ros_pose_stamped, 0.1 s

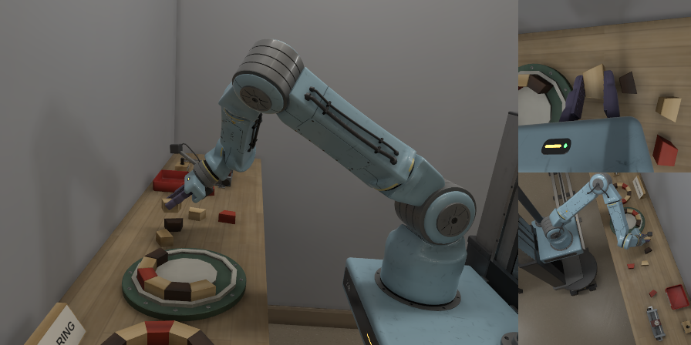R 601 -198 948, 76 11 -64, 15 -99 1, 27. Camera 426 729 1315, -3 -96 -29, -100 1 8
pose: {position: {x: 0.6008, y: -0.1980, z: 0.9477}, orientation: {x: -0.903, y: -0.072, z: -0.422, w: 0.029}}
gripper: {position: 0.0270}

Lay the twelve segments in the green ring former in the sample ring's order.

pose: {position: {x: 0.5906, y: -0.1457, z: 0.9459}, orientation: {x: -0.896, y: -0.135, z: -0.418, w: 0.059}}
gripper: {position: 0.0181}
